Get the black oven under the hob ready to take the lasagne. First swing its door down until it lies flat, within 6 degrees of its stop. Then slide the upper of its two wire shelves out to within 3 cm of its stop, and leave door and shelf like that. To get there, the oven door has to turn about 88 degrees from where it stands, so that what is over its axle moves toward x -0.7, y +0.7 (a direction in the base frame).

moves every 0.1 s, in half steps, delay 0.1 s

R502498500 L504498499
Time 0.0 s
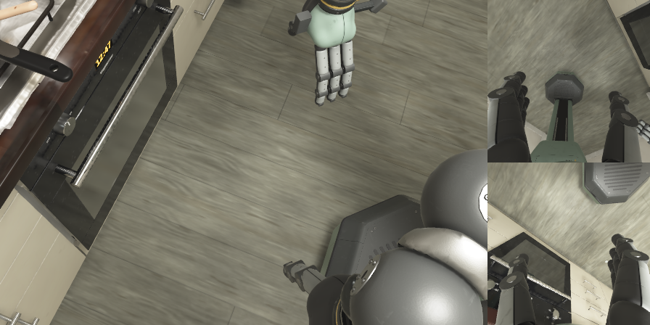C566 R543666374501600500541499409126t500425645i523574647m500574647r477574647e600576420 L532633260500600500460500592126t500576645i523426647m500426647r477426647e610570251

R502504500 L504504499
R504518499e496518499 L504518499e496522501
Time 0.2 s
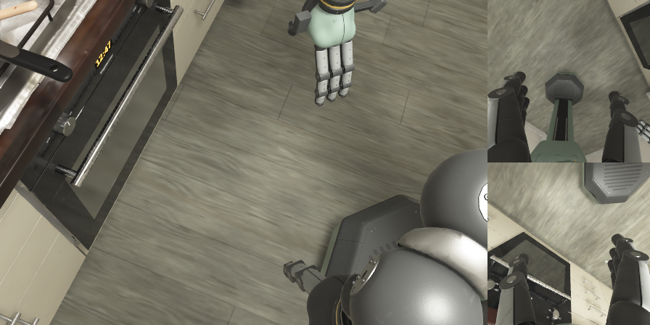C566 R543667374501600500541499409126t500425645i523574647m500574647r477574647e600576421 L532633260501600500460500592126t500576645i523426647m500426647r477426647e610570250

R504534499e498536500 L504536497e496538501
R502544500e496544501 L502546500e498546498
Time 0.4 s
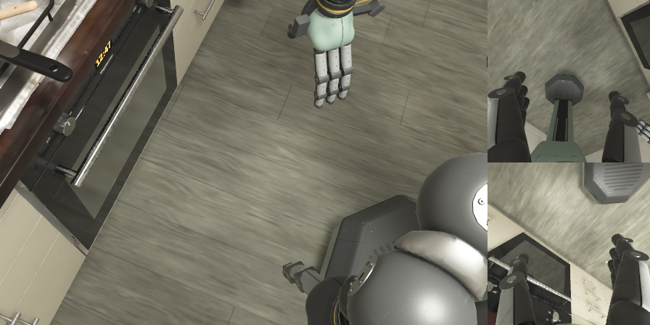C566 R544671374501600500541499409126t500425645i523574647m500574647r477574647e600580421 L533638260501600500460500592126t500576645i523426647m500426647r477426647e610574250

R502544500e494542501 L502546500e497544496
R504538497e496540499 L504540499e498542500
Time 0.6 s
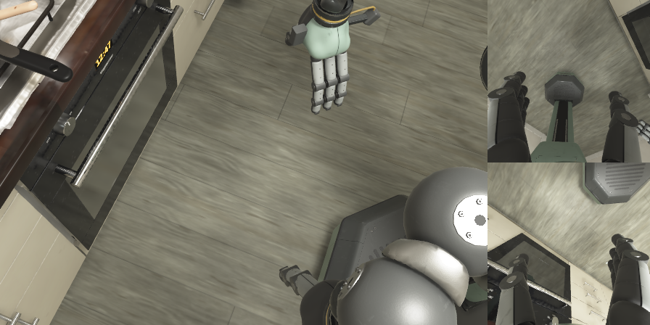C566 R543676374501600500541499409126t500425645i523574647m500574647r477574647e600585421 L532643260501600500460500592126t500576645i523426647m500426647r477426647e610578249

R504530497e499536496 L504530497e499540508
R502516500e503526495 L504516497e501532514
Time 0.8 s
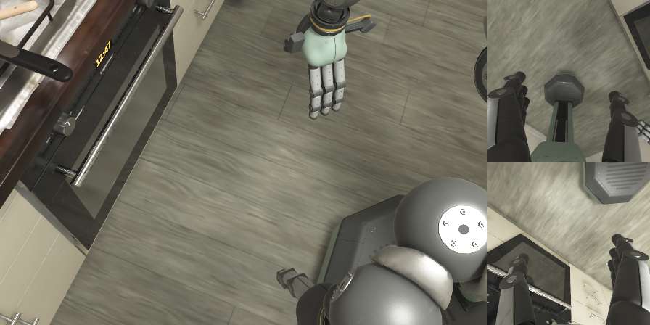C566 R543680374501600500541499409126t500425645i523574647m500574647r477574647e600589421 L532647260501600500460500591126t500576645i523426647m500426647r477426647e610582250

hold
hold
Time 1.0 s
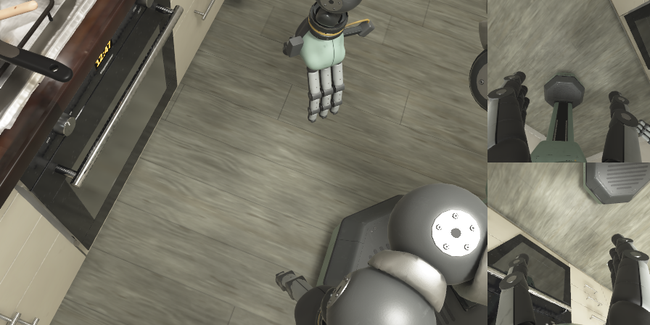C566 R543681374501600500541499409126t500425645i523574647m500574647r477574647e600591420 L532647260501600500460500591126t500576645i523426647m500426647r477426647e611584251

L504498499
hold
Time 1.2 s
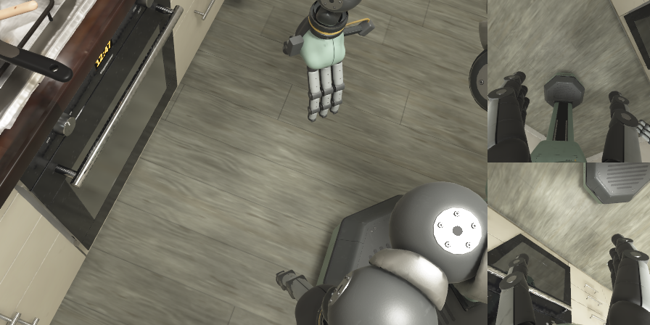C566 R543680374501600500541499409126t500425645i523574647m500574647r477574647e600591420 L532647260501600500460500591126t500576645i523426647m500426647r477426647e611584251

hold
R498500500500498502500t500504500i500496500m500496500r500496500
R491502504501496504500t500507500i500493500m500493500r500493500
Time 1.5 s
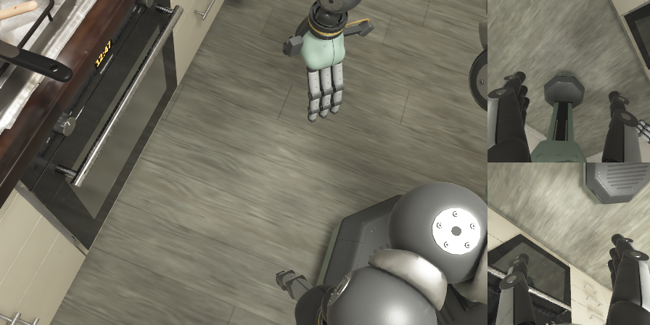C566 R543681374501600500541499409126t500426645i523573647m500573647r477573647e600591420 L532647260501600500460500591126t500576645i523426647m500426647r477426647e611584251

R481506508501494506500t500510500i500490500m500490500r500490500
R473510509501490508500t500510500i500490500m500490500r500490500
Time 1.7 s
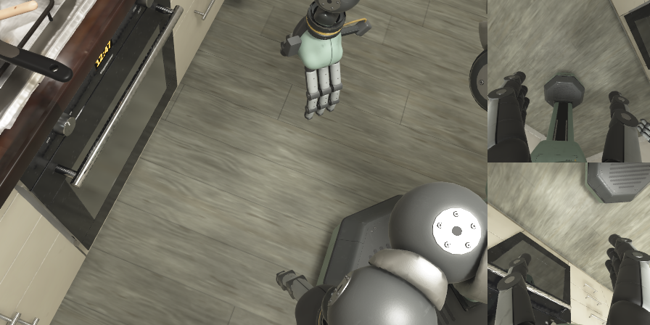C566 R541682375499600500543501410117t500431646i523566647m500566647r477566647e599591421 L532647260501600500460500591126t500576645i523426647m500426647r477426647e611584251

R464512513504486511500t500509499i500490499m500490499r500490499
R458514514504484513500t500507499i500489499m500489499r500489499
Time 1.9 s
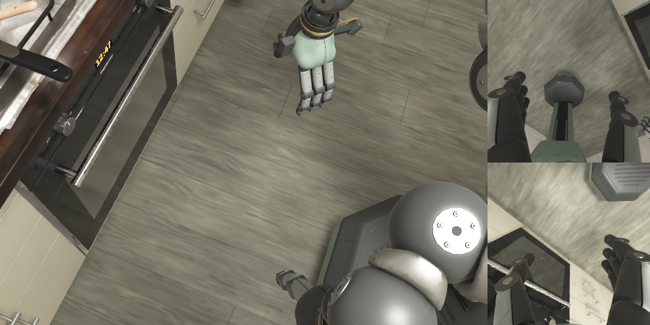C566 R536683377495600501548503412105t500437646i523560647m500560647r477560647e598591420 L532647260501600500460500591126t500576645i523426647m500426647r477426647e611584251

R454516516504484513500t500506500i500489500m500489500r500489500
R452516517507484515500t500506500i500489500m500489500r500489500
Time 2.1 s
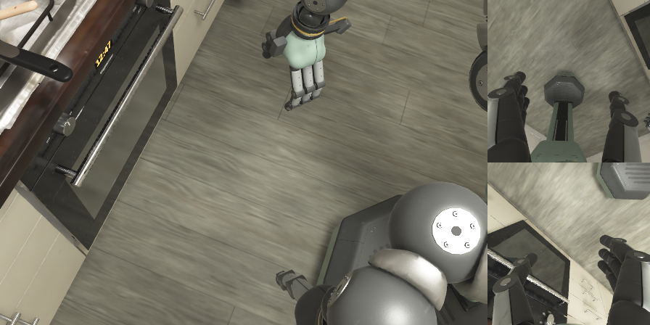C566 R531685378490599502553507416094t500441645i523553646m500553646r477553646e596592420 L532647260501600500460500591126t500576645i523426647m500426647r477426647e611584251

R452516517507484515500t500507500i500489500m500489500r500489500
R454516516507484515500t500509500i500489500m500489500r500489500
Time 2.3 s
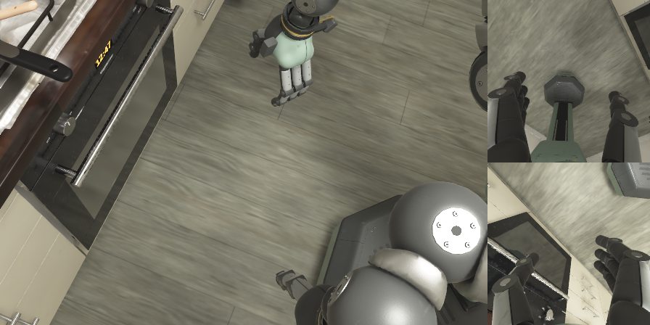C566 R525687380484599504558512419085t500444645i523546647m500546647r477546647e594593420 L532647260501600500460500591126t500576645i523426647m500426647r477426647e611584251

R454516516507484515500t500510500i500489500m500489500r500489500
R452516517507484515500t500510500i500488500m500488500r500488500
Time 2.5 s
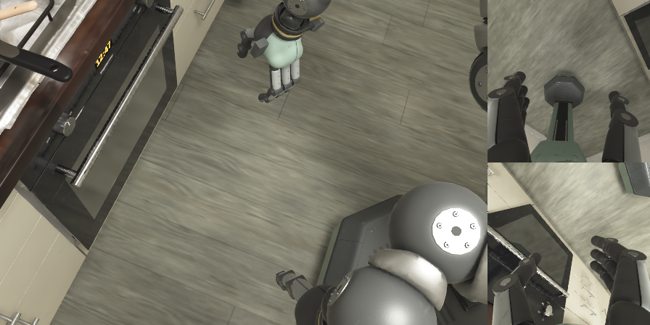C566 R520689382479598505562517423073t500449645i523540647m500540647r477540647e592594420 L532647260501600500460500591126t500576645i523426647m500426647r477426647e611584251

R454514514508484513500t500510500i500489500m500489500r500489500
R454514516508484513500t500510500i500495500m500495500r500495500
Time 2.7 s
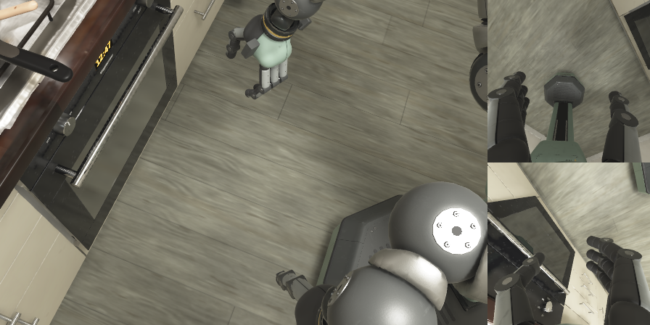C566 R514691384474596507566523428061t500454645i523533647m500533647r477533647e590595420 L532647260501600500460500591126t500576645i523426647m500426647r477426647e611584251

R454516516509486515500t500510500i500496500m500496500r500496500
R455516518511486514500t500510500
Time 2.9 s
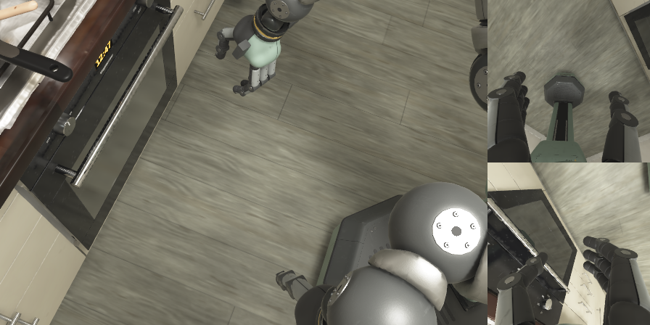C566 R509693386469595508568528432054t500460645i523531647m500531647r477531647e588597420 L532647260501600500460500591126t500576645i523426647m500426647r477426647e611584251

R454514516511484514500t500503500i500499500m500499500r500499500
R452514515510484512500t500510498i500494499m500494499r500494499
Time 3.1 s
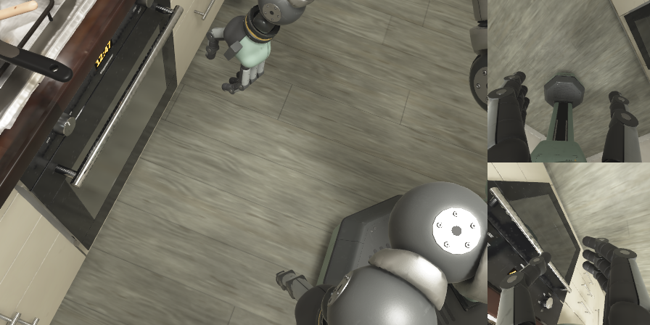C566 R503695388463593510571534438048t500464645i523530647m500530647r477530647e586598420 L532647260501600500460500591126t500576645i523426647m500426647r477426647e611584251

R454516516510486512500t500502499i500499500m500499500r500499500
R454516516511486514500t500505500
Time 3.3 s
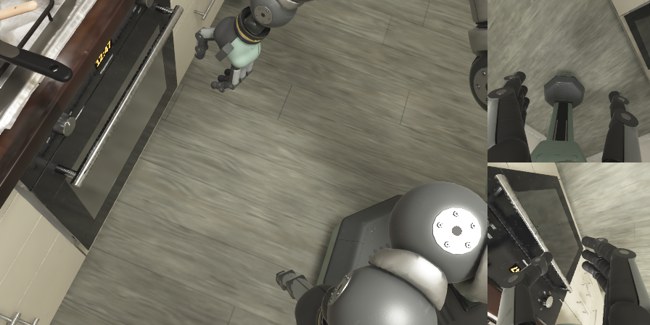C566 R497697390459591511572540444042t500467645i523527646m500527646r477527646e583599420 L532647260501600500460500591126t500576645i523426647m500426647r477426647e611584251

R454514516513486514500t500501500i500502500m500502500r500502500
R454514516513486514500t500502500
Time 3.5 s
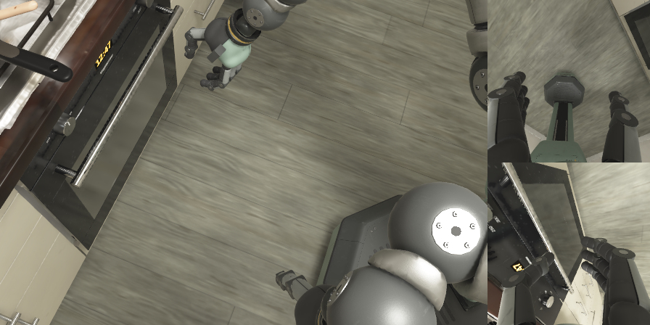C566 R492699392454588513573546450042t500468645i523528646m500528646r477528646e581601419 L532647260501600500460500591126t500576645i523426647m500426647r477426647e611584251

R454514516512488512500t500501500i500501500m500501500r500501500
R455514518512488512500e474512491
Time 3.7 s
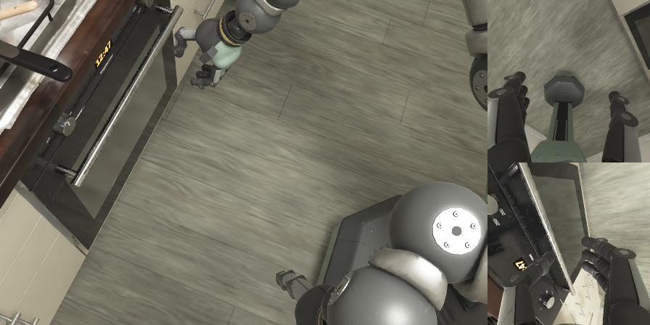C566 R486701394450585515573551455042t500469645i523529646m500529646r477529646e578603419 L532647260501600500460500591126t500576645i523426647m500426647r477426647e611584251

R454514516512486512500
R456514516514488512500
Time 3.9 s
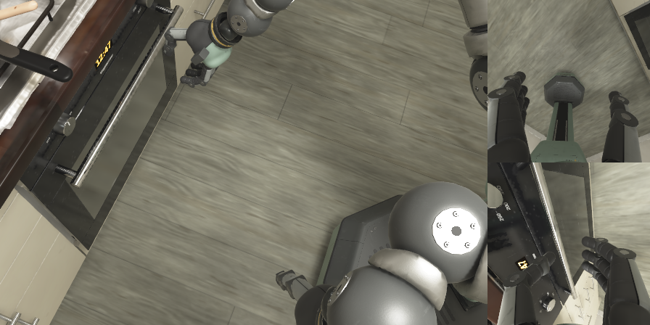C566 R481703396445582516573556462042t500469645i523529646m500529646r477529646e576604418 L532647260501600500460500591126t500576645i523426647m500426647r477426647e611584251

R462512515512490512500
R468508512510490510500
